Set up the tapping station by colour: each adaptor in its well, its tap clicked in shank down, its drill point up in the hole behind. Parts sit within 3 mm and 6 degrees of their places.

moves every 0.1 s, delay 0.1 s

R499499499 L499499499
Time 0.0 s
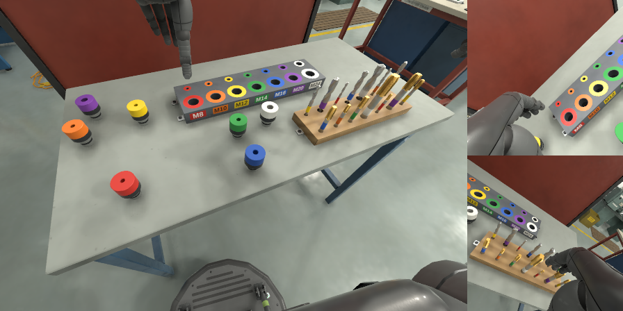C555 R609540323500600500478500598096t515488623i521606624m504606625r487607622l472604602e636549254 L480545339500600500522500403096t515512623i521394624m504394625r487393622l472396602e414516282 E487547

R499496498 L499496498e502504503
R499488497e500494501 L499488497e504505506
R500478497501500500500e500486503 L500478497501500500500e506504507
R500473498e500481503 L500473497e508500506
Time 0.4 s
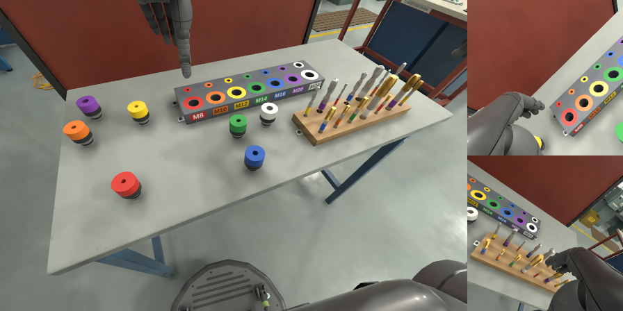C554 R609538324500600500478500598096t515488623i521606624m504606625r487607622l472604602e636549256 L479544339500600500522500403096t515512623i521394624m504394625r487393622l472396602e415520284 E487547

R499476498e500480500 L499477498e508497504
R499483498e501482497 L499483499e506495502
R499484499e501483496 L499485500e505494501
R499485499e501484496 L499485499e505494501
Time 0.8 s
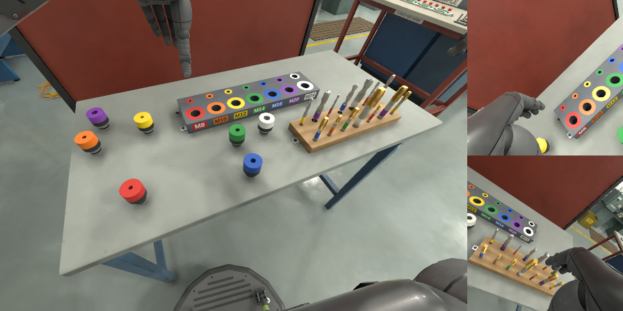C552 R608538327500600500478500597096t515488623i521606624m504606625r487607622l472604602e635549260 L479543343500600501523501403096t515512623i521394624m504394625r487393622l472396602e417525289 E487547

R499483500e501483497 L499484499e505494501
R498484500e501483497 L499484499e506494501
R498483500e501482497 L499485500e507495501
R499484500e501483496 L499485500e507496501
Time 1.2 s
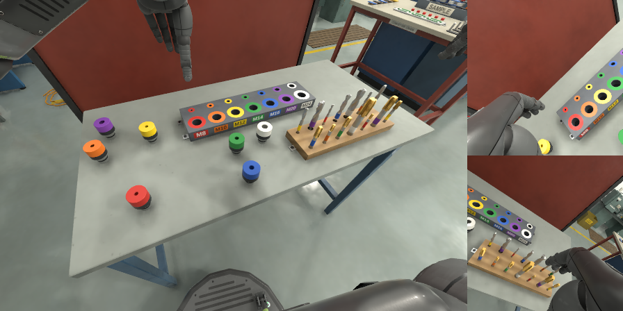C551 R607539331500600501478499597096t515488623i521606624m504606625r487607622l472604602e634549262 L478544346500600501523501403096t515512623i521394624m504394625r487393622l472396602e418530292 E487547

R499484500e501482496 L499485500e508497501
R499486500e501483496 L498487500499500500500e509500502
Re502487495 Le509505503
R499497500e501494497 L499498500e507508502
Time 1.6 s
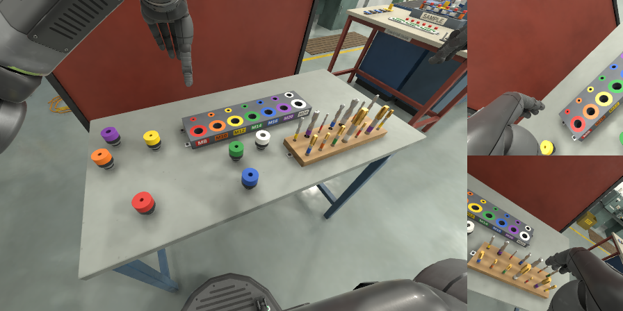C550 R607541334500600500478500597096t515488623i521606624m504606625r487607622l472604602e634550263 L477547349500600500523500403096t515512623i521394624m504394625r487393622l472396602e420537295 E487547

R499499500e501499499
R499499500500500500500 L499500500
Re500500501
hold
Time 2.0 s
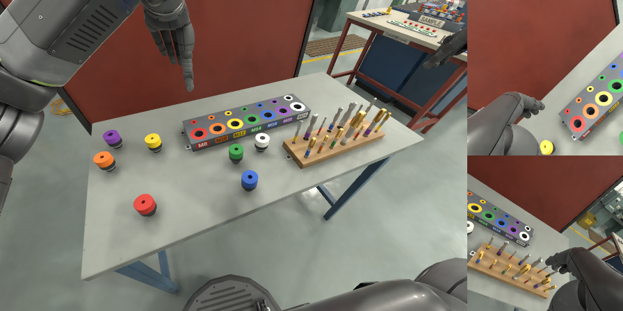C550 R607542334500600500478500597096t515488623i521606624m504606625r487607622l472604602e634550263 L477548350500600500523500403096t515512623i521394624m504394625r487393622l472396602e420540296 E487547

E506499
E527495
E558489
E586483
E596481
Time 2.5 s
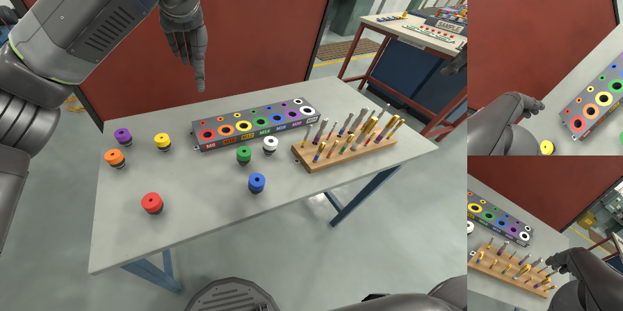C548 R619543320500600500490500600096t515488623i521606624m504606625r487607622l472604602e637551245 L493548351500600500510500400096t515512623i521394624m504394625r487393622l472396602e430540305 E494546

E583484
R498498499
hold
hold
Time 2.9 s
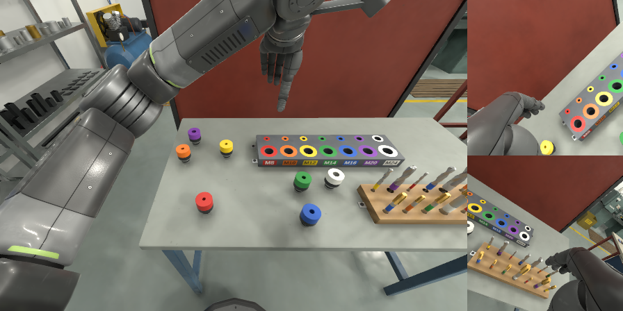C545 R642544277500600500522500598096t515488623i521606624m504606625r487607622l472604602e636552201 L532550347500600500478500402096t515512623i521394624m504394625r487393622l472396602e457541323 E513542

hold
hold
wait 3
Lr500504501
Li501500500m501500500r500524499l501512505
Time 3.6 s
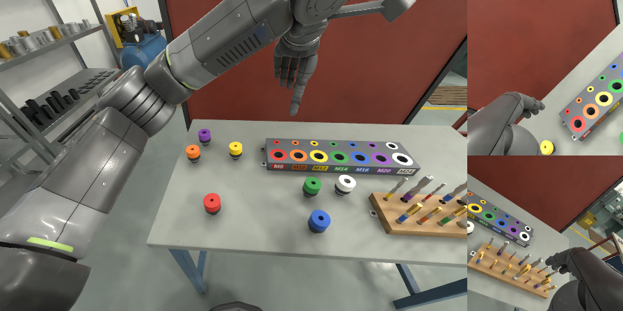C544 R643544274500600500524500597096t515488623i521606624m504606625r487607622l472604602e635552199 L534550346500600500476500403096t515512623i521394624m504394625r488394622l472396602e459541324 E514542

Li502500500m502500500r501558481l504543504
Li502500500r502559455l507562480
Lr503537450l505549456
Lr501510469l503521458
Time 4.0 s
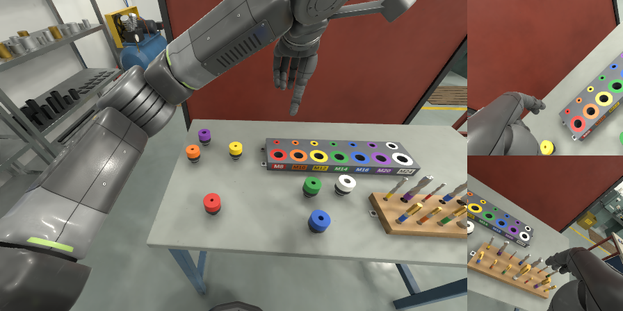C544 R643544275500600500524500597096t515488623i521606624m504606625r487607622l472604602e635552199 L534550346500600500476500403096t515512623i523394624m506394625r490460581l478460584e459541324 E514542

Lr501501490l500501476
Lr500500498l500499493
L497500500t500497501i501507501m500504500r500499495l501499497
L493503502t500491501i501512501m500509500e490498501
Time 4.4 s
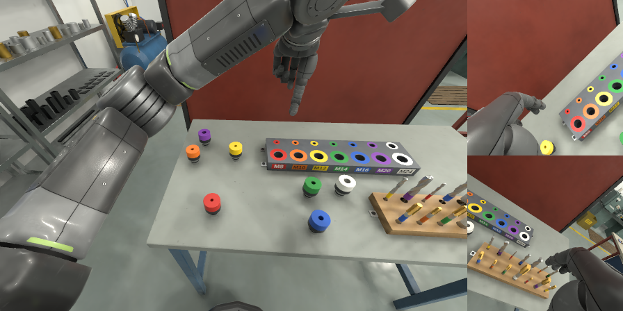C544 R643544275500600500524500597096t515488623i521606624m504606625r487607622l472604602e635552199 L534550346500600500476500403096t515512623i523397625m506395625r490460569l479461561e459541324 E514542

L486508505t500489501i500514500m500512500e480493501
Re500500500 L475516510t500489500i500512500m500512500e464492502
L465523513t500488500i500505500m500512500e454496501
L456534516t500497500i500503500m500501500e449511501
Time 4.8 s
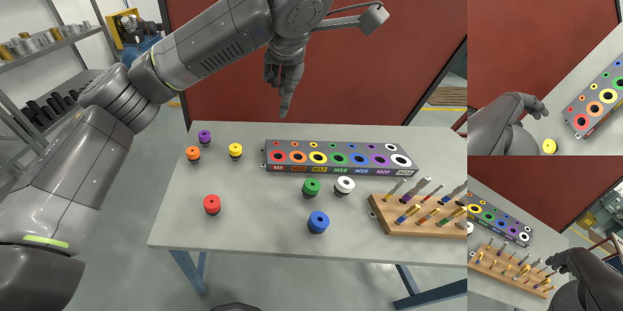C544 R643545275500600500524500597096t515488623i521606624m504606625r487607622l472604602e635552199 L526556350500600500476500403071t515497624i524412625m506410625r490460566l479461560e447540325 E514542

L453533518t500481500i499511500m500509499r500500498l500500498e449517498
L452537519t500497500i500502500m500503500r500500499l500501500
L452536519t500486499i500506500m500508499r500500499l500500499
L451537519t500505500i500496500m500499501r500500501l500500501
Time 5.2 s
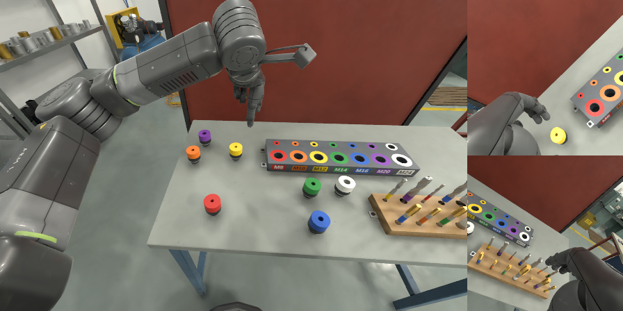C544 R643545275500600500524500597096t515488623i521606624m504606625r487607622l472604602e635553198 L509570357500600500476500403055t515487624i524418625m506416625r490460565l479461559e428549323 E514542

L451536519i500497500
L451536519
L450537520
L451537519
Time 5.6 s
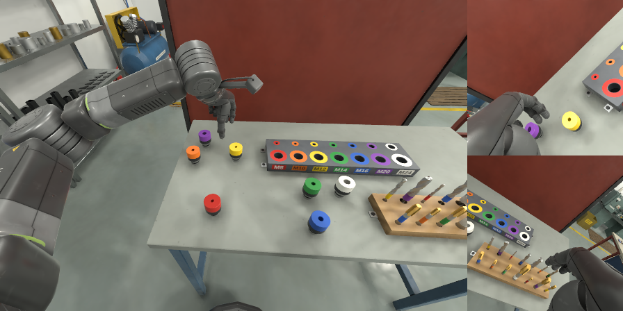C544 R643545275500600500524500597096t515488623i521606624m504606625r487607622l472604602e635553198 L490585364500600500476500403061t515491625i524415625m506415626r490460566l479461560e411558317 E514542

L451536520
L451537519
L452536519
R499499500 L458536516
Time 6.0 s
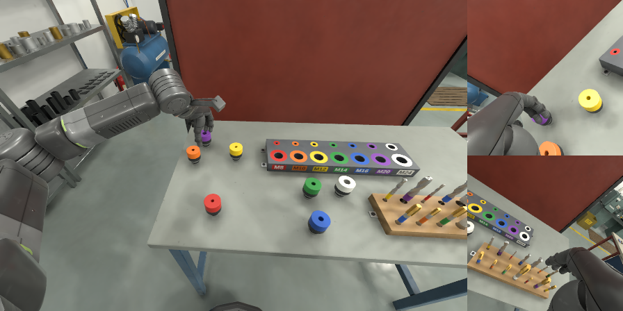C544 R643545275500600500524500597096t515488623i521606624m504606625r487607622l472604602e636553198 L472599372500600500476500403061t515491625i524415625m506415626r490460566l479461560e398564309 E514542

L468532513
L482526507
L493518503
L498509500
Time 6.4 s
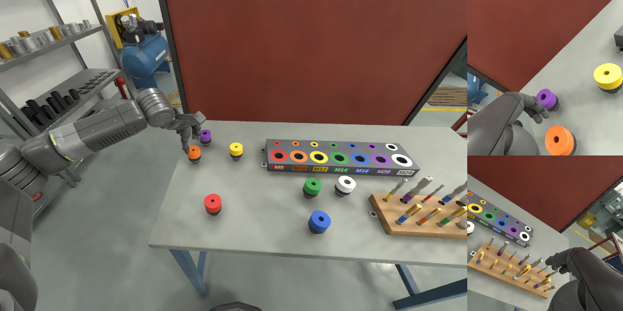C544 R643545275500600500524500597096t515488623i521606624m504606625r487607622l472604602e636553198 L464609375500600500476500403061t515491625i524415625m506415626r490460566l479461560e394567304 E514542

hold
hold
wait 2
L500503501
L500508502
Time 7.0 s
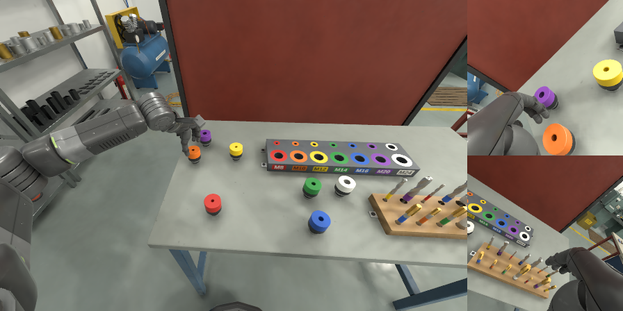C544 R643545275500600500524500597096t515488623i521606624m504606625r487607622l472604602e636553198 L464610375500600500476500403061t515491625i524415625m506415626r490460566l479461560e394568304 E514542

L500515502
L499519502t500498500i500503500m500503500
L499518501500500499500t500496500i500505500m500505500
L499513501i500505500m500505500
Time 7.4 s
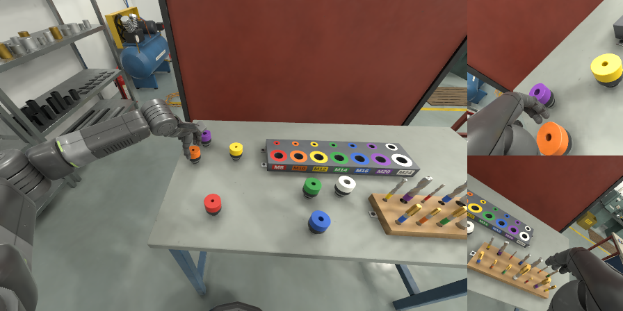C544 R643545275500600500524500597096t515488623i521606624m504606625r487607622l472604602e636553198 L464617376500600500476500403057t515490625i523417625m506417626r490460566l479461560e395570304 E514542

L499506500t500496500i500505500m500506500
L499502500500500500500t500496500i500505500m500506500
Lt500496500i500505500m500506500
Lt500496500i500505500m501506500
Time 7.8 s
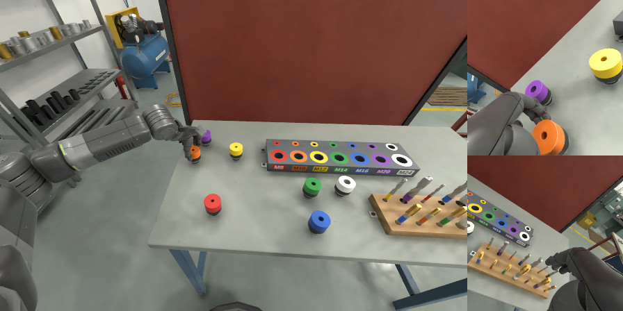C544 R643545275500600500524500597096t515488623i521606624m504606625r487607622l472604602e636553198 L464619376501600500476500403046t515485625i523424625m506424626r490460566l479461560e394571304 E514542

Lt500496500i500505500m501501499
Lt500499500i500501500m500502499
Lt500489498i500504499m500507498r500500499l500500499
Lt501478495i499510498m499512497r500500497l501500497
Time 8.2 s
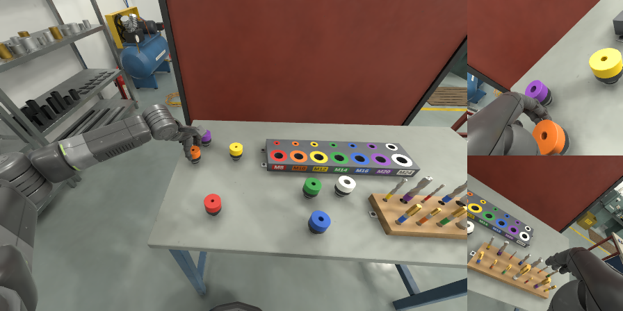C544 R643545275500600500524500597096t515488623i521606624m504606625r487607622l472604602e636553198 L464619376501600500476500403043t515483625i524425626m506425626r490460566l479461560e394571304 E514542

Lt502471492i498514497m499516495
Lr500500497l501499497
Lt502471492i499515497m500516495r500500497l501500498
L499498501r500500497l500500498
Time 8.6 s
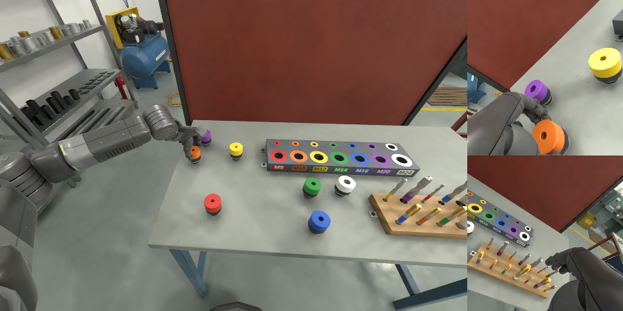C544 R643545275500600500524500597096t515488623i521606624m504606625r487607622l472604602e636553198 L464619376501600500476500403040t515482624i523427625m506426625r490460562l479460556e394571304 E514542

Lr500500497l500500498
L499498501
Lr500499497l500499498
hold
hold
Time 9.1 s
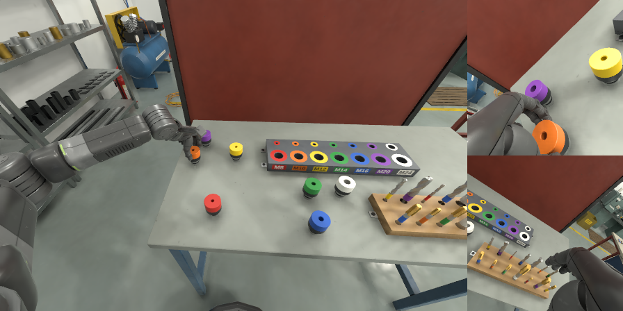C544 R643545275500600500524500597096t515488623i521606624m504606625r487607622l472604602e636553198 L464619376501600500476500403040t515482624i524427625m506427625r490460558l479460553e394571304 E514542

L499493500t503470492r500499498l500499498
L499486500
L500472500
L502460500r499498499
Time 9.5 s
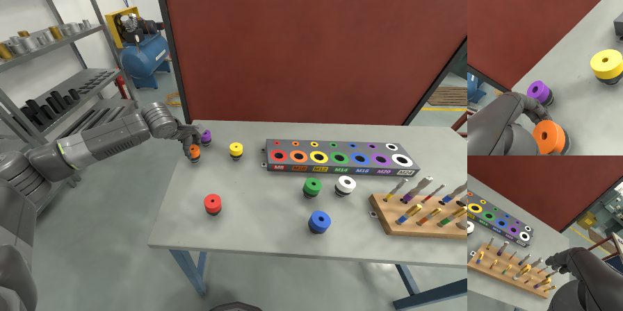C544 R643545275500600500524500597096t515488623i521606624m504606625r487607622l472604602e636553198 L464615376501600500476500403040t516482624i524427625m506427626r490459556l478459551e394570304 E514542

L507448499500501500500
L515449498500502500500e510482513
L530459498500504500500e518485518
L543473498500506500500e527491522
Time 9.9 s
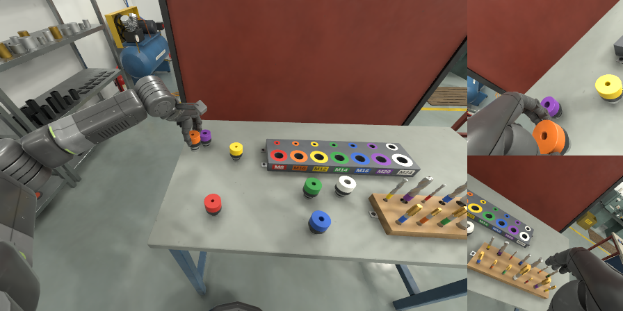C544 R643544274500600500524500597096t515488623i521606624m504606625r487607622l472604602e636552198 L469597375501600500474500403040t516482624i524427625m506427626r490457556l478458551e398563308 E514542

L553485499500508500500e535497524
L557493499500508500500e540501524
L560498498500508500500e543501523
L560499497500508500500e543500520
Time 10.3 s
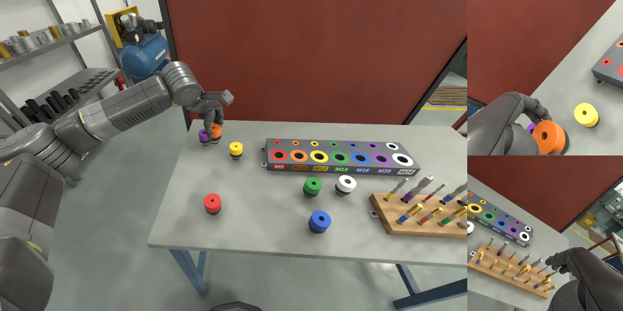C545 R643544274500600500524500597096t515488623i521606624m504606625r487607622l472604602e636552198 L490594375500600499464499407040t516482625i524427625m506427626r490457556l478458551e412563317 E514542

L559498497500508500500e545499518
L560498497500508499500e546499515
L559499497500508499500e548499513
L558498497501508499500e548498510
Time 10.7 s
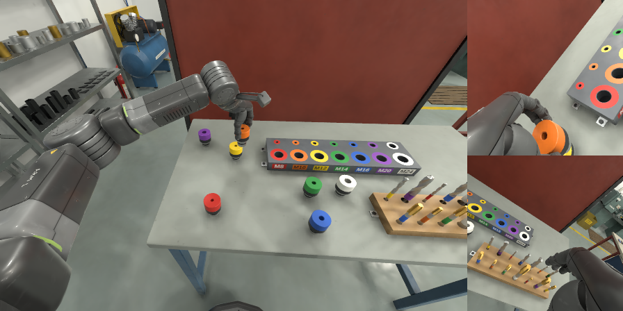C545 R643544274500600500524500597096t515488623i521606624m504606625r487607622l472604602e635552198 L513595374500600499454499411040t516482625i524427625m506427626r490457556l478458551e430563323 E514542

L558498497501508500500e551497507
L559497497501508500500e553496504
L560498497500508500500e556495501
L559499497500508499500e555495498
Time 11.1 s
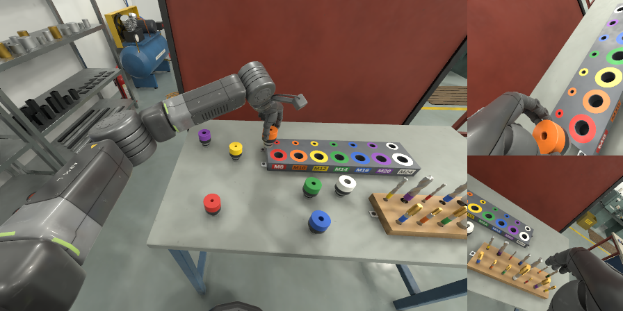C545 R643544274500600500524500597096t515488623i521606624m504606625r487607622l472604602e635552198 L536595374500600499445499416040t516482625i524427625m506427626r490457556l478458551e450562325 E514542

L556499497501508499500e555495495
L550501498501507499500e550496491
L538509498501506499500e539501491
L525518498e527506492
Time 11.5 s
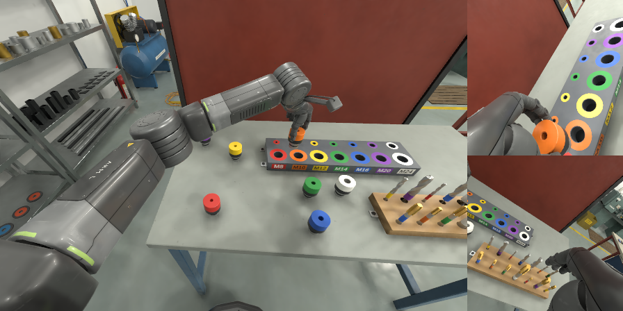C545 R642544274500600500524500597096t515488623i521606624m504606625r487607622l472604602e635552198 L556597373500600499437500422040t516482625i524427625m506427626r490457556l478458551e468560322 E514542

L511520499500502500500
L502515499
L498506499
hold
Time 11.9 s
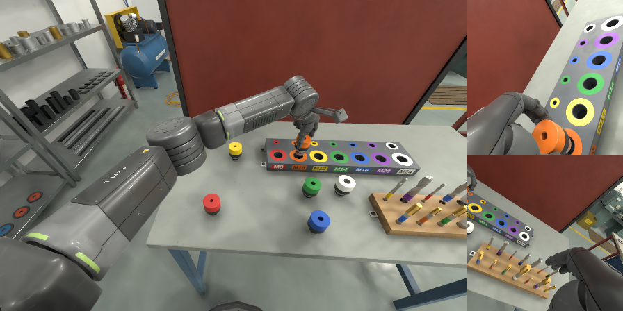C545 R642544274500600500524500597096t515488623i521606624m504606625r487607622l472604602e635552198 L559605373500600499436499423040t516482625i524427625m506427626r490457556l478458551e471564321 E514542

hold
L499496499
hold
L499499500
L498502500501500499500
L498505500
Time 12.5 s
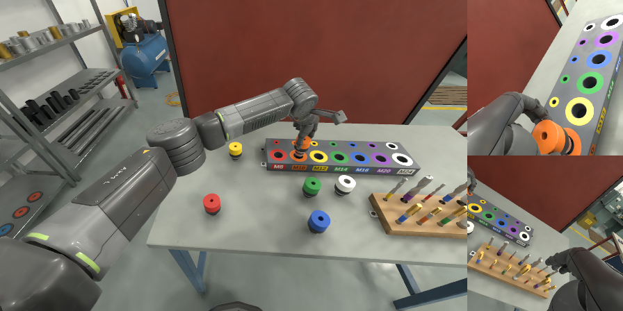C545 R642544274500600500524500597096t515488623i521606624m504606625r487607622l472604602e635552198 L559605373500600499436500423040t516482625i524427625m506427626r490457556l478458551e471564321 E514542

L498506500
L499509499
L499513499
L499517499
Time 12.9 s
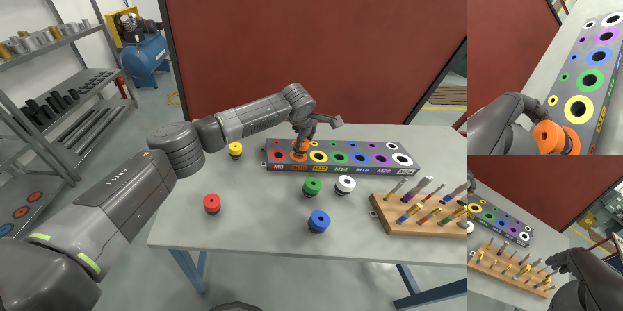C544 R643544274500600500524500597096t515488623i521606624m504606625r487607622l472604602e635552198 L559609373501600500436500423040t516482625i524427625m506427626r490457556l478458551e471567321 E514542

L499515500
L499509500
hold
L498499499
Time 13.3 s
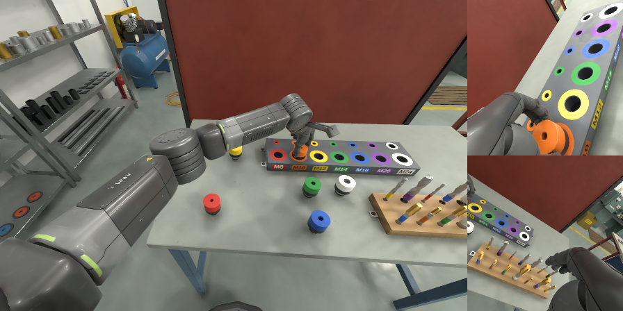C544 R643544275500600500524500597096t515488623i521606624m504606625r487607622l472604602e635552198 L559615373501600500436500423040t516483625i524428625m506427626r490457556l478458551e471570320 E514542

hold
hold
L499500500t502477495i498511498m500511497
Lt501492499i499504499m500504499
Lt500501500i500499500m500499500
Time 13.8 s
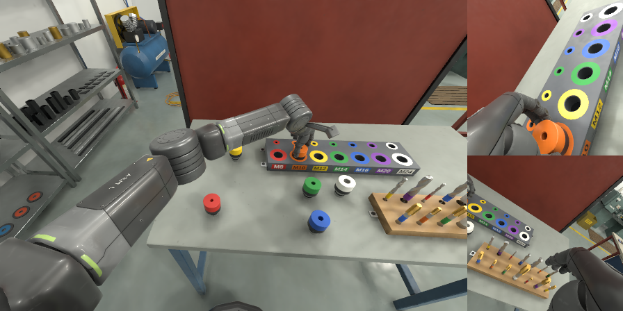C544 R643544275500600500524500597096t515488623i521606624m504606625r487607622l472604602e635552198 L559615374501600500436501423041t516483625i524428625m507427626r490457556l478458551e472570320 E514542

Lt500501500i500499500m500499500
L498496499t500501500i500498500m500498500
L498491499t500501500i500497500m500498500
L499482500t500504500i500494500m500494500r500501501l500501501
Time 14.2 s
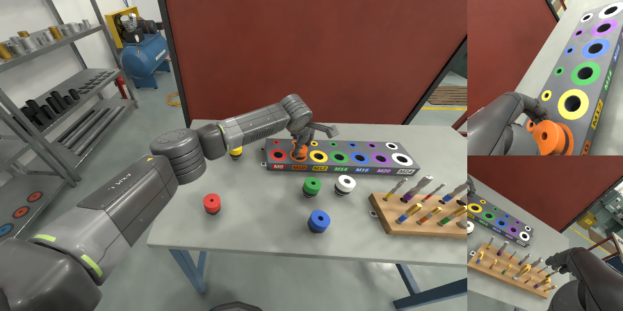C544 R643544275500600500524500597096t515488623i521606624m504606625r487607622l472604602e635552198 L559614373501600500436500423046t516485625i524425626m507424626r490457556l478458551e471569320 E514542

L499474500t499505500i500493500m500493500r500501502
L499469499t499503500r500502506l501502505
L499470499t499500500r500501504l501501504
L499476499l501502504
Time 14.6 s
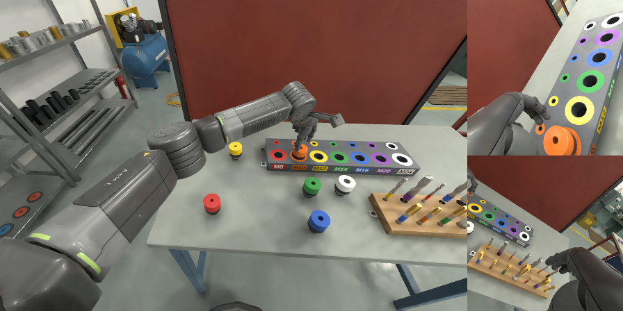C544 R643544275500600500524500597096t515488623i521606624m504606625r487607622l472604602e635552198 L559604374501600500436501423056t515489625i524418626m507418626r490459561l478461555e471564321 E514542

L499484499r500502503l501500504e502489501
Lm500501500r500502503
Lr500501503
L499499499r500500502l500500501
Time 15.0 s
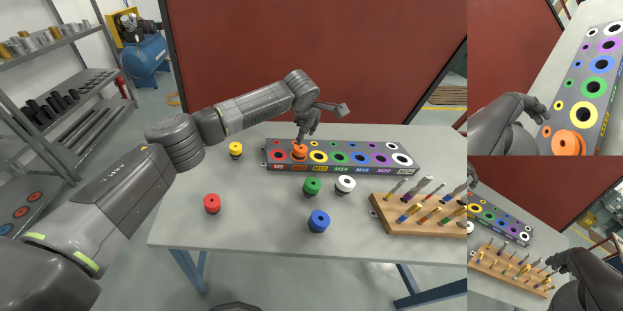C544 R643544275500600500524500597096t515488623i521606624m504606625r487607622l472604602e635552198 L559600374501600500436501423055t515489625i524418626m507418626r490461564l479461559e471562322 E514542

hold
Lr500499501
Lr500499501
hold
L498498499
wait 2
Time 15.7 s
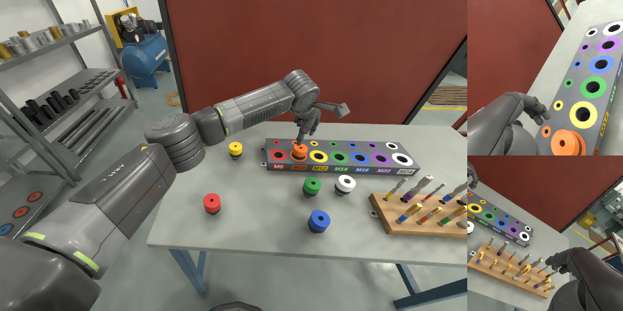C544 R643544275500600500524500597096t515488623i521606624m504606625r487607622l472604602e635552198 L559600373501600500436501423055t515489625i524418626m507418626r490460566l479461559e471562322 E514542

L499499499
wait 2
B500498500
B499493501
B499485503
B498477505
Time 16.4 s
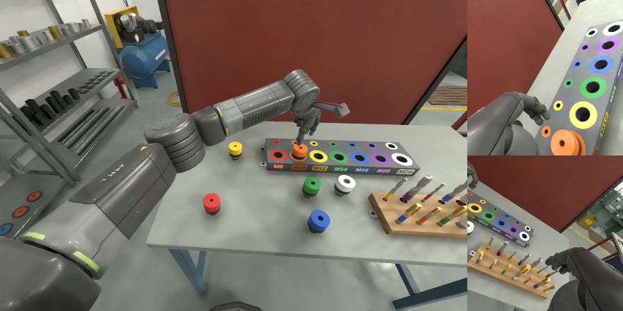C545 R643544274500600500524500597096t515488623i521606624m504606625r487607622l472604602e637552198 L559600373501600500436501423055t515489625i524418626m507418626r490460566l479461559e473562321 E514542

B498469507
B497462508
B497455509
B497450510
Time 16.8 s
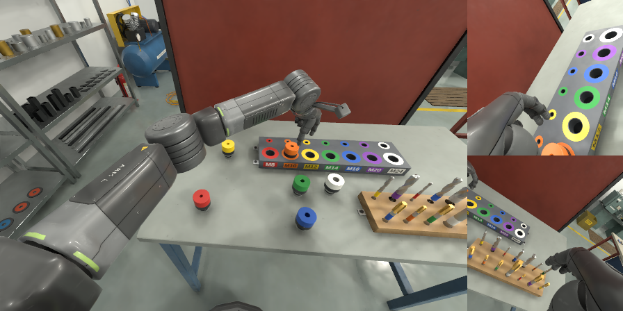C545 R643544274500600500524500597096t515488623i521606624m504606625r487607622l472604602e638552198 L559600373501600500436501423055t515489625i524418626m507418626r490460566l479461559e474562320 E514542

B496446511
B496443511
B496440512
B496439512
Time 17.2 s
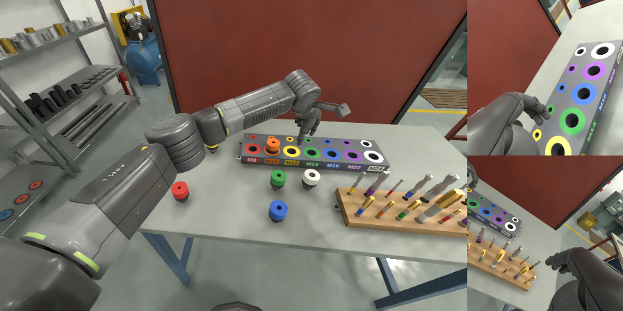C544 R643544274500600500524500597096t515488623i521606624m504606625r487607622l472604602e639552198 L559600373501600500436501423055t515489625i524418626m507418626r490460566l479461559e474562320 E514542

B496439512
B496439512
B496442512
B496445511
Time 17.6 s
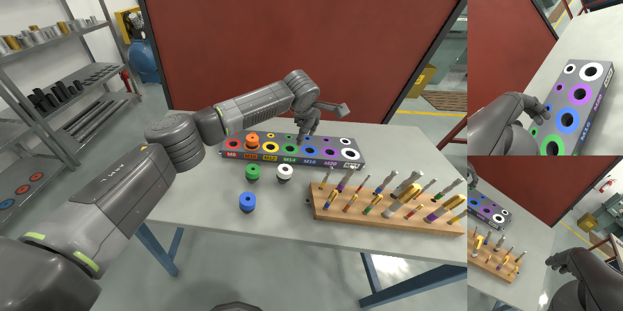C544 R643544275500600500524500597096t515488623i521606624m504606625r487607622l472604602e638552198 L559600373501600500436501423055t515489625i524418626m507418626r490460566l479461559e473562321 E514542

B497449510
B497454510
B497461508
B497467507
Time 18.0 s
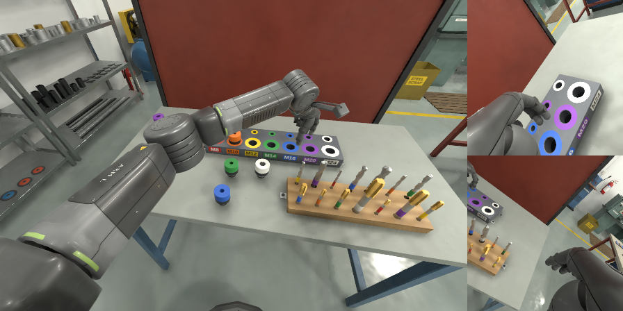C544 R642544275500600500524500597096t515488623i521606624m504606625r487607622l472604602e636552199 L558600374501600500436500423055t515489625i524418626m507418626r490460566l479461559e472562321 E514542

B498474505
B499482504
B499491502
hold
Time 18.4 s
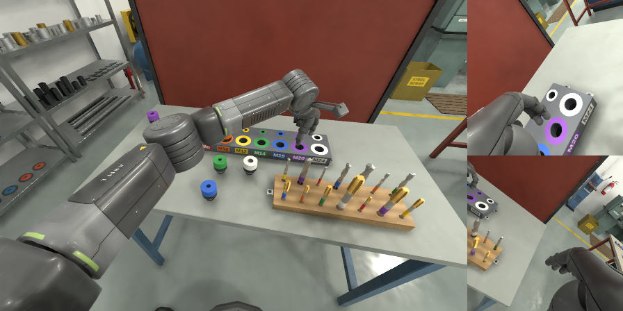C544 R642544275500600500524500597096t515488623i521606624m504606625r487607622l472604602e634552199 L558600374501600500436500423055t515489625i524418626m507418626r490460566l479461559e470562322 E514542

hold
hold
hold
hold
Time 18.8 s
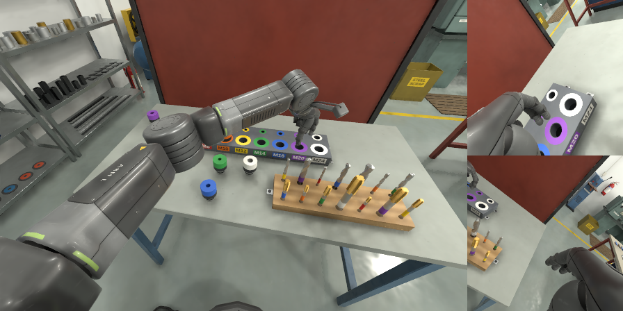C544 R642544275500600500524500597096t515488623i521606624m504606625r487607622l472604602e636552198 L559600373501600500436501423055t515489625i524418626m507418626r490460566l479461559e472562321 E514542

hold
hold
hold
hold
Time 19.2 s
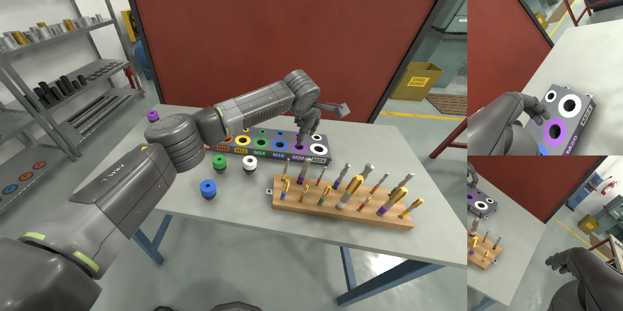C544 R643544275500600500524500597096t515488623i521606624m504606625r487607622l472604602e635552198 L559600373501600500436500423055t515489625i524418626m507418626r490460566l479461559e471562322 E514542

hold
hold
L494499498t500503500i500497500m500496500
L487499497
